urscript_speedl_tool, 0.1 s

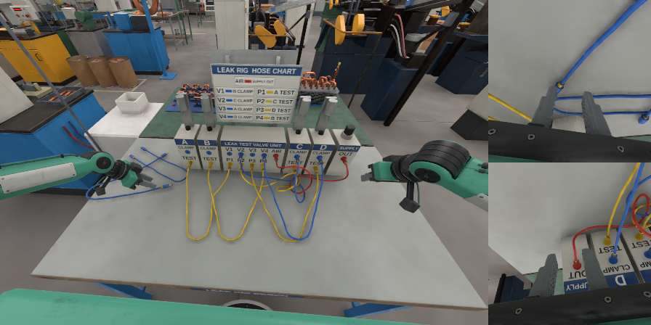R 410 445 369, 3 86 50, -100 0 6, 34. L -389 589 467, 39 87 30, -61 1 79, 34. Base. Camera 1459, 0 71 70, 100 0 0

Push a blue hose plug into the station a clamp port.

speedl(in_tool([0.000, 0.000, 0.000, 0.00, 0.00, 0.00]), a=5) # right
rq_move(177) # right
speedl(in_tool([0.000, 0.000, 0.000, 0.00, 0.00, 0.00]), a=5) # left
rq_move(176) # left
set_base([0.000, 0.000, 0.00])
